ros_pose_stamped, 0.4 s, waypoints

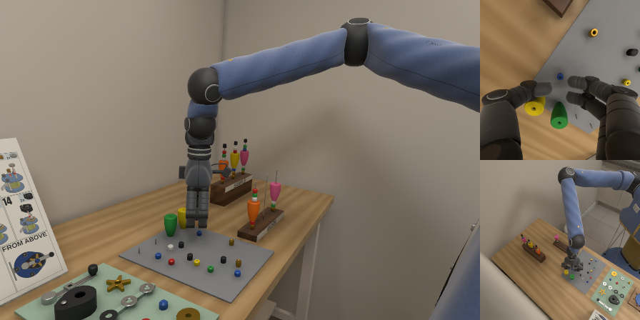R 739 108 39, -1 0 -100, -90 44 0, 24, tips 0 -25 159, 15 21 160, -15 22 160. Base. Camera 43 453 393, 81 -55 -22, -54 -84 7
pose: {position: {x: 0.7387, y: 0.1084, z: 0.0388}, orientation: {x: 0.528, y: -0.849, z: 0.000, w: 0.003}}
gripper: {position: 0.0236}
thumb: {thumb_x: 0.0000, thumb_y: -0.0246, thumb_z: 0.1587}
index: {index_x: 0.0152, index_y: 0.0214, index_z: 0.1600}
middle: {middle_x: -0.0152, middle_y: 0.0215, middle_z: 0.1599}
base: {forward: 0.0000, left: 0.0000, turn_left: 0.000}

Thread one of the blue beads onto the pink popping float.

pose: {position: {x: 0.7387, y: 0.1087, z: 0.0109}, orientation: {x: 0.528, y: -0.849, z: 0.000, w: 0.003}}
gripper: {position: 0.0169}
thumb: {thumb_x: 0.0000, thumb_y: -0.0214, thumb_z: 0.1582}
index: {index_x: 0.0152, index_y: 0.0183, index_z: 0.1600}
middle: {middle_x: -0.0152, middle_y: 0.0183, middle_z: 0.1600}
base: {forward: -0.0001, left: 0.0001, turn_left: 0.000}
